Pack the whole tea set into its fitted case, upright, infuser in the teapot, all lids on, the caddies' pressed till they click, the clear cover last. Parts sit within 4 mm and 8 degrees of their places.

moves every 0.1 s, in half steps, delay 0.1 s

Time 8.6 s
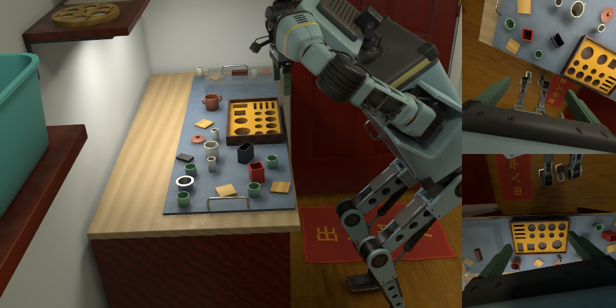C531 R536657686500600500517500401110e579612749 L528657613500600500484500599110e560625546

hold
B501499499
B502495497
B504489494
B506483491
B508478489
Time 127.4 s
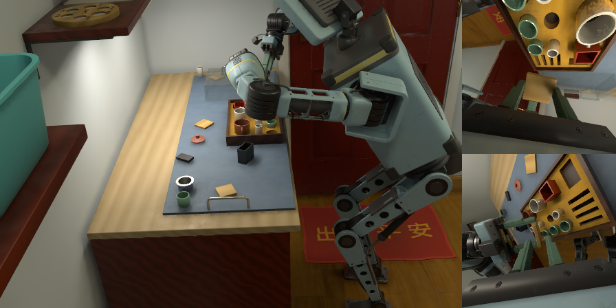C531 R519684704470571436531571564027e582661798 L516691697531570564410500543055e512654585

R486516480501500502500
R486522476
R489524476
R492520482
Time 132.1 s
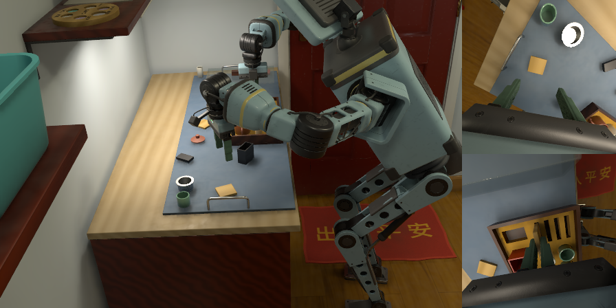C531 R508711714501600501600499497008e554650775 L480694578501600501465500594073e540657534

L498500492499502503500
hold
hold
hold
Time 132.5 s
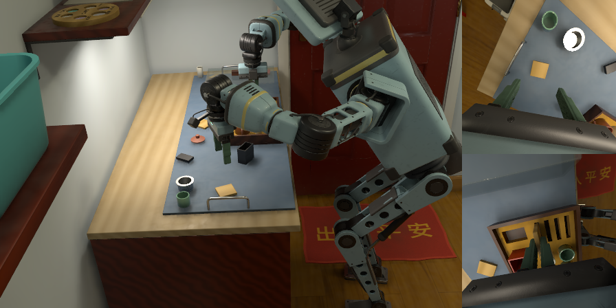C531 R508711714501600501600499497008e554650775 L479694576499600500467500594073e541658532

R500502500
R502504499
R502508499499500503500
R500510500
R500510500
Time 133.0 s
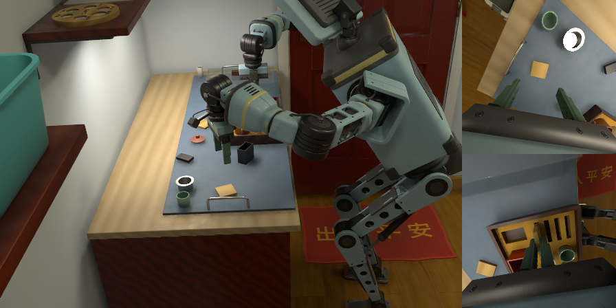C531 R508711714500600500600500497008e554650775 L479694576499600500467500594073e541658532

R500510500
R500512500
R500512500
R500512500
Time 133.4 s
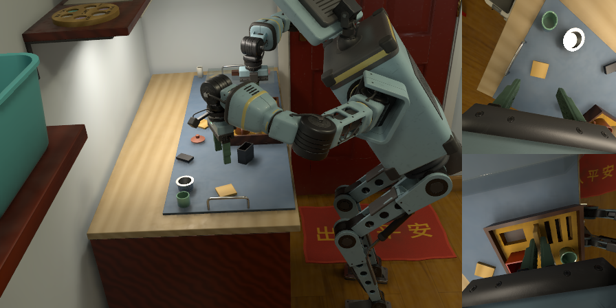C531 R508714714500600500600500497008e554651776 L479694576499600500467500594073e541658532

R500512500
R500512500
R500512500
R500508500
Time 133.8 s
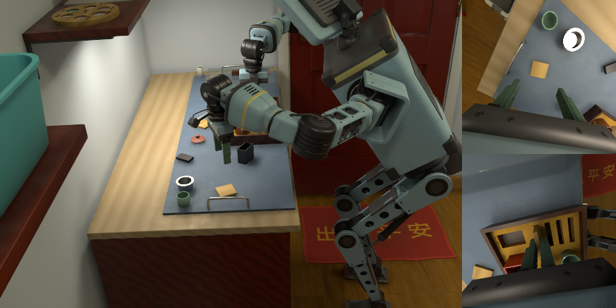C531 R508717714500600500600500497008e554652776 L479694576499600500467500594073e541658532

R500504500
hold
hold
R500500500
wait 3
R500500500500500500515
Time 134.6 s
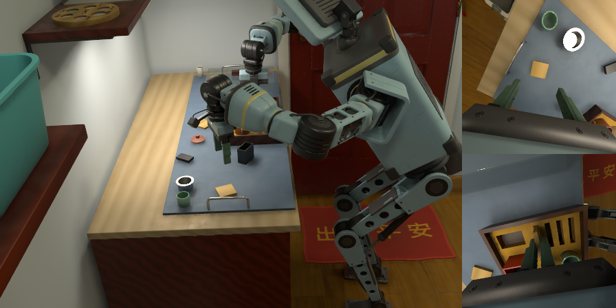C531 R508717714500600500600500497008e554653776 L479694576499600500467500594073e541658532

hold
hold
hold
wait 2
R499486503 L500512500500500500505
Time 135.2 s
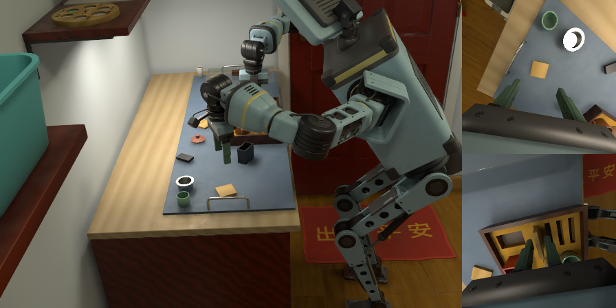C531 R508717714500600500600500497023e554653776 L479694576499600500467500594073e541658532

R498470505500498500500 L498528501
R496450514500492500500 L500548500
R493436529500482500500 L500562500
R488434555500466500500 L500572500
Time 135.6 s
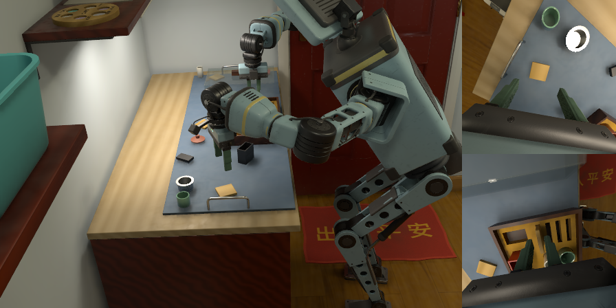C531 R508709716500600500600500502023e555651776 L479701576499600500467500594078e542660532

R482442582501452497500 L500576500
R477460598501444497500 L501570502
R477474605500438500500e538506534 L498556501
R478480607500436500500e532506528 L498538501
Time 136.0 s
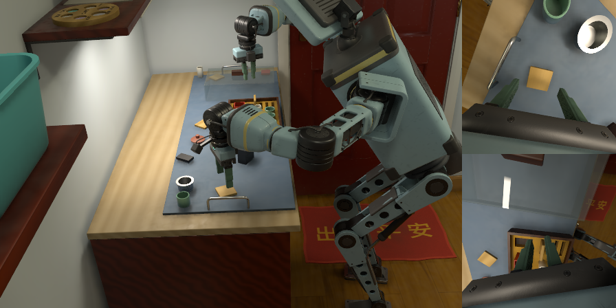C531 R504699734501600500593499537023e561649782 L479717576500600500467500594078e542665531

R476478608500436500500e527510524 L500522500
R475482606500434500500e519510517 L502510499
R476484603503436501500e513504511
R478488595503442501500
